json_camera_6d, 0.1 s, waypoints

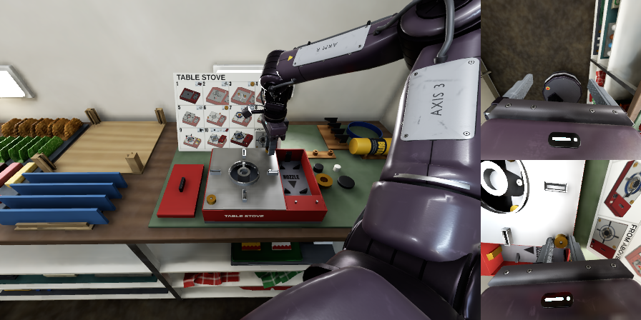R 103 -41 681, -1 73 68, -17 -68 72, 31. L -539 344 181, 0 73 68, 16 -67 72, 110. Base. Head -36 43. Camera 538, 0 -73 -68
{"right": {"position": [0.103, -0.041, 0.681], "rotation": [-0.986, 0.110, -0.126, -0.167, -0.676, 0.718], "gripper": 0.031}, "left": {"position": [-0.539, 0.344, 0.181], "rotation": [-0.988, -0.107, 0.114, 0.156, -0.672, 0.724], "gripper": 0.110}, "base": [0.000, 0.000, 0.000], "head": [-0.627, 0.751]}

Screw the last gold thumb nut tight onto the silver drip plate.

{"right": {"position": [0.102, -0.041, 0.681], "rotation": [-0.731, 0.465, -0.499, -0.683, -0.505, 0.528], "gripper": 0.020}, "left": {"position": [-0.539, 0.344, 0.182], "rotation": [-0.988, -0.107, 0.114, 0.156, -0.672, 0.724], "gripper": 0.110}, "base": [0.000, 0.000, -0.001], "head": [-0.626, 0.759]}
